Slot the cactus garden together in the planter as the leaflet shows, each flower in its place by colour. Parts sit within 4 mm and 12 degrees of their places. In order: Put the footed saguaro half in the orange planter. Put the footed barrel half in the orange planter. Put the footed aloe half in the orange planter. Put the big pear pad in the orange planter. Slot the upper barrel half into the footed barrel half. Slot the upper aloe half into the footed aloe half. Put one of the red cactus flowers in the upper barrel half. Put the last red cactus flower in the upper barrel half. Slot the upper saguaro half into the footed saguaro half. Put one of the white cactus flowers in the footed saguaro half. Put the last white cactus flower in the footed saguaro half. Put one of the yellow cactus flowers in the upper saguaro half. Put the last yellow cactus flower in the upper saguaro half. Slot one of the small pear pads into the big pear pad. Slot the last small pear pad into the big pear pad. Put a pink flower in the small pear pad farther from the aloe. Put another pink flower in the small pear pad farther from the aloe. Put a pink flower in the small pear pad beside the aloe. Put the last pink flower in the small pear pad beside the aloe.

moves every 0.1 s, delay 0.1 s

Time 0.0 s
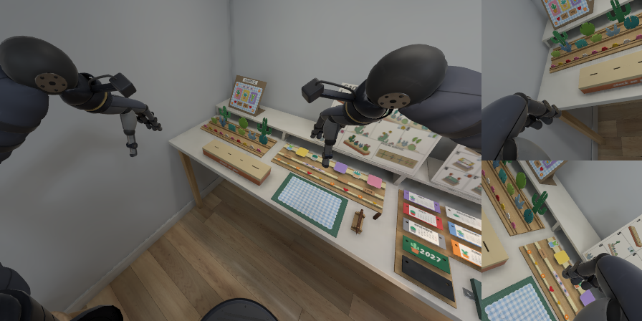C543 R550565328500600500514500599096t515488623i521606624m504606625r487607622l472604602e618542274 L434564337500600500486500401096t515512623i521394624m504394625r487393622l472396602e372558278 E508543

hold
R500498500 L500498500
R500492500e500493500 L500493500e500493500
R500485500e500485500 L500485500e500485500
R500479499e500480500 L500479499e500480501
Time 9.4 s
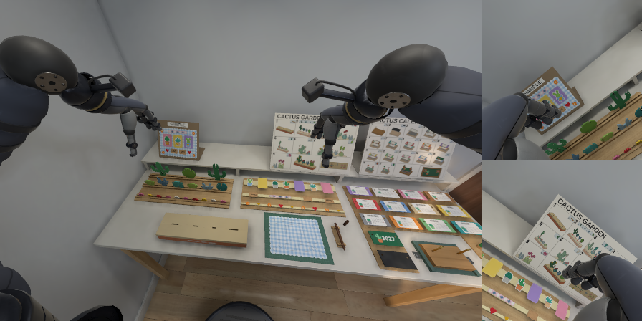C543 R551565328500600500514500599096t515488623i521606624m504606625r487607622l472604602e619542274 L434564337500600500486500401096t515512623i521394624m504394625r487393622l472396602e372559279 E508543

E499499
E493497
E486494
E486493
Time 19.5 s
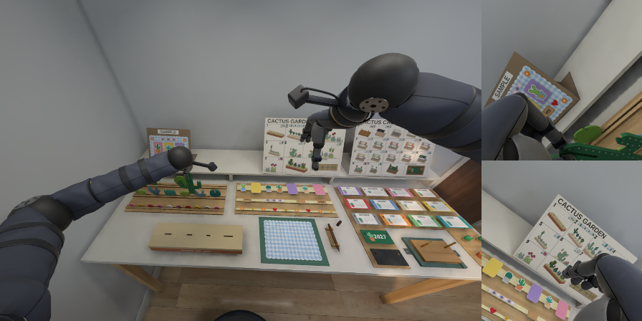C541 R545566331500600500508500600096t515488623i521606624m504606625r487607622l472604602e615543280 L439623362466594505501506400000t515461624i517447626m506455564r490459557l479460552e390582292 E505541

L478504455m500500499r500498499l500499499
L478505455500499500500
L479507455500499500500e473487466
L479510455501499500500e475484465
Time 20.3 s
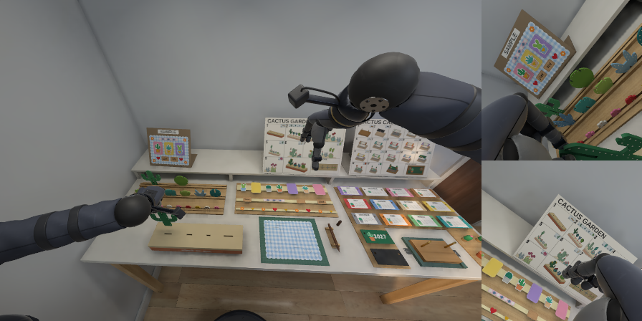C541 R545565331500600500508500600096t515488623i521606624m504606625r487607622l472604602e616543281 L422629326466594508502509400000t515461624i516447626m506455563r490457556l478459551e368573263 E505541

L497514493
L500508499
hold
L500500500
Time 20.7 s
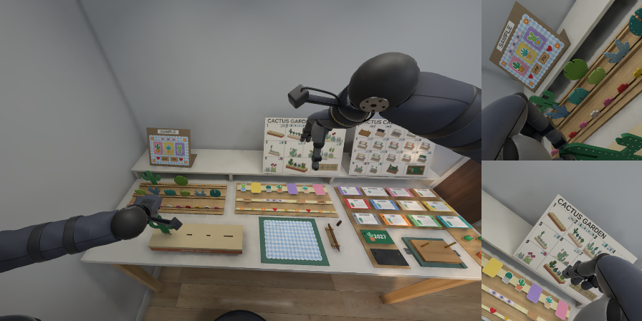C541 R545566331500600500508500600096t515488623i521606624m504606625r487607622l472604602e615543280 L420634323466594507502509400000t515461624i516447626m506455563r490457556l478459551e366572259 E505541

hold
L500501500
L501504500
L502507500
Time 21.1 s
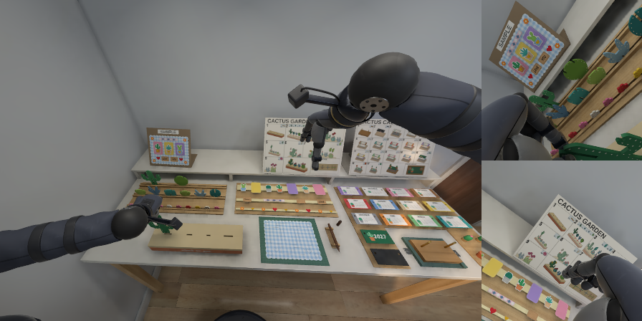C541 R545565331500600500508500600096t515488623i521606624m504606625r487607622l472604602e615543281 L420634323466594507502509400000t515461624i516447626m506455563r490457556l478459551e366572260 E505541

L501505499
hold
hold
hold
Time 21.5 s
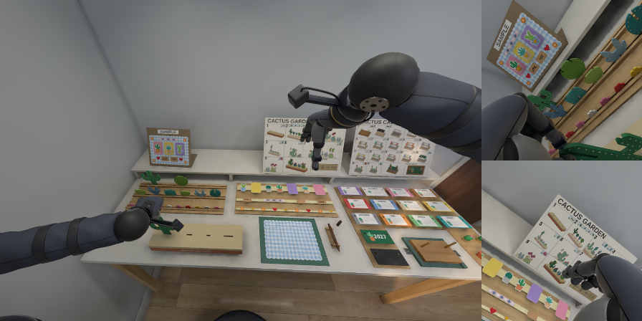C541 R545566331500600500508500600096t515488623i521606624m504606625r487607622l472604602e615543281 L421636323466594507502509400000t515461624i516447626m506455563r490457556l478459551e366573260 E505541

L500500501
L500501501
L500504500
L500507499
L501505500
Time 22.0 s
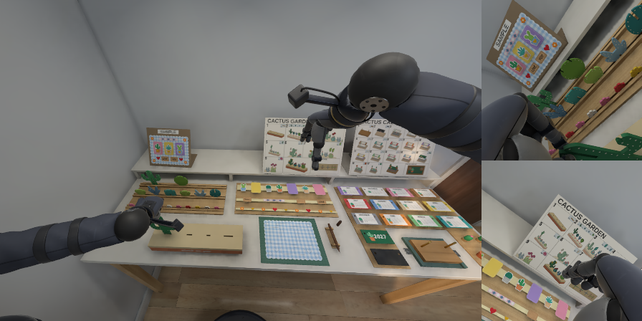C541 R545566331500600500508500600096t515488623i521606624m504606625r487607622l472604602e615543280 L421637323466594507502509400000t515461624i516447626m506455563r490457556l478459551e367574260 E505541

L501502500
hold
hold
L500503500
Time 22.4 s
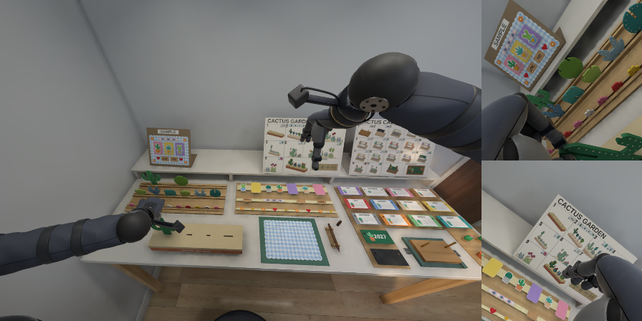C541 R545566331500600500508500600096t515488623i521606624m504606625r487607622l472604602e615543281 L421638323466594507502509400000t515461624i516447626m506455563r490457556l478459551e367575260 E505541

L499507500
L499507500
L500504500
hold
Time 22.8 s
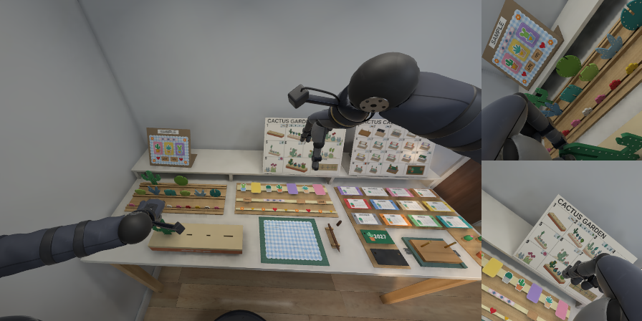C541 R545565331500600500508500600096t515488623i521606624m504606625r487607622l472604602e615543281 L421641323466594507502508400000t515461624i516447626m506455563r490457556l478459551e367575260 E505541

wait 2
Lt501496499i501505499
L500500500t501500500i500501500
Lt500502500i500499500
Lt500503500i500497500
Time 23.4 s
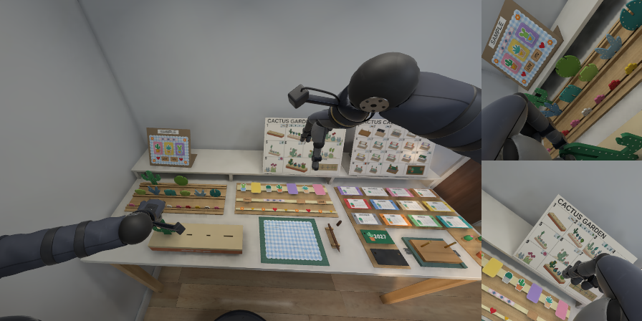C541 R545565331500600500508500600096t515488623i521606624m504606625r487607622l472604602e615543281 L421641323466594507502509400000t515461624i517446626m506455563r490457556l478459551e367576260 E505541

Lt500503500i500496500
Lt500505500i499493500m500500502r500501502l500501501
Lt500504500m500503504r500503503l501503503
Lm500500505r500501505l501502505
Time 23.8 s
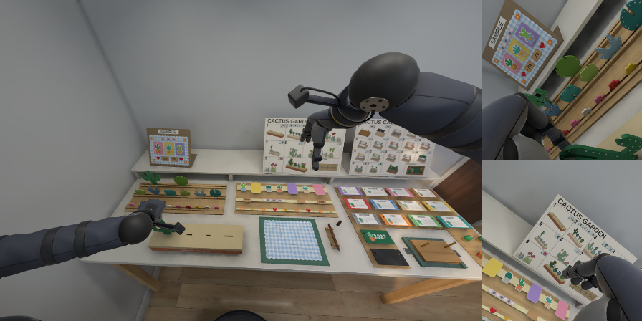C541 R545566331500600500508500600096t515488623i521606624m504606625r487607622l472604602e615543281 L421641323466594507502509400002t515465624i516442626m506455563r490457556l478459551e367576260 E505541

Lm500502506r500501503
Lm500501504r500500502
L500496499m500500506r500499504l500499503
L500490499r500499504
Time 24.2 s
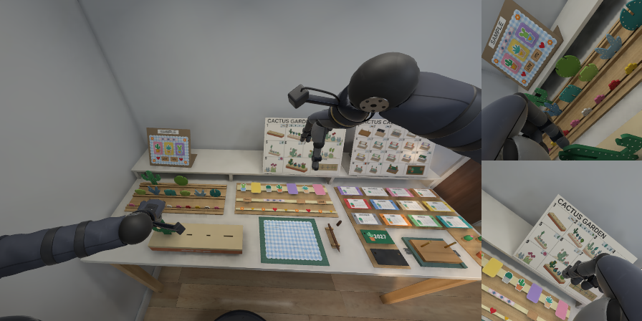C541 R545565331500600500508500600096t515488623i521606624m504606625r487607622l472604602e615543281 L421641323466594507502509400005t515468624i516438626m506458570r490459561l479461556e367576260 E505541

L503483503l500500503
L509479511500500499500r500500502
L518483522499500497500r500501501
L526493534499500494500
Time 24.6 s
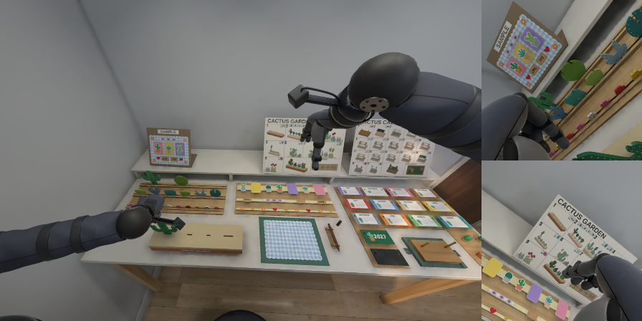C541 R545565331500600500508500600096t515488623i521606624m504606625r487607622l472604602e616543281 L423635325467594507502509400006t515468624i516438626m506456574r490458565l478461559e367575262 E505541

L531503541498501492500e521517533
L532509542498501492500r500501501e523516533
L532512541498501492500
L532514540499501491500
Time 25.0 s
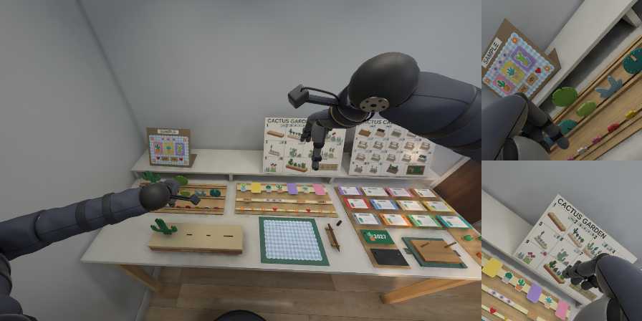C541 R545565331500600500508500600096t515488623i521606624m504606625r487607622l472604602e615543280 L435635341476597505502505400006t515468624i516438626m506456574r490459565l478461559e376582275 E505541

L531515540499500491500
L530517540499500492500
L530519539499501492500
L529521539499501491500e530512521
